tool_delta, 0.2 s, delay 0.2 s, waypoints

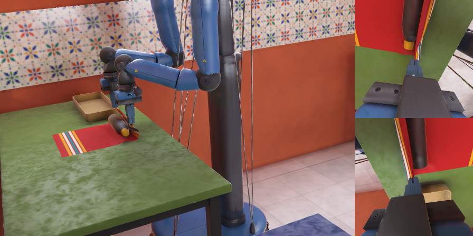R -321 518 1766, 0 100 0, -92 0 -40, 2. L -224 520 1539, 0 100 0, 92 0 40, 1. Base. Camera 607, -3 32 95, 100 8 0

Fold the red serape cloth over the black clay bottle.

R501535504500499500498 L500465504500500500499 B500500500
